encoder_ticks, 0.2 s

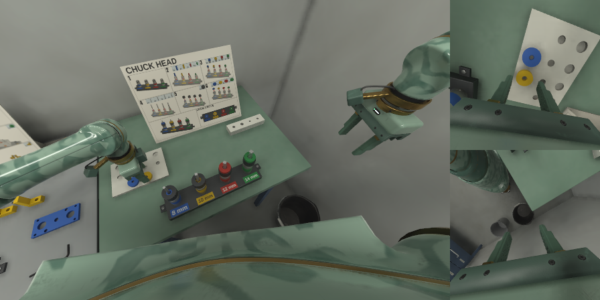R joints 71 88 -59 131 -126 117 95, 321 -378 215, 0 0 -100, 100 -1 0, 58. L joints 53 55 -68 118 98 -108 -155, 382 254 46, 0 1 -100, 93 37 1, 51. Torso joints 377. Base. Camera 122 -9 541, 54 -7 -84, -12 -99 0
2853,3049,1371,3541,618,3378,3126,58,2656,2679,1276,3394,3165,815,287,51,377,0,0,2048

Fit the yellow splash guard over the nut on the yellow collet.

2854,3049,1371,3541,618,3378,3126,58,2645,2678,1276,3388,3150,826,278,51,377,0,0,2048
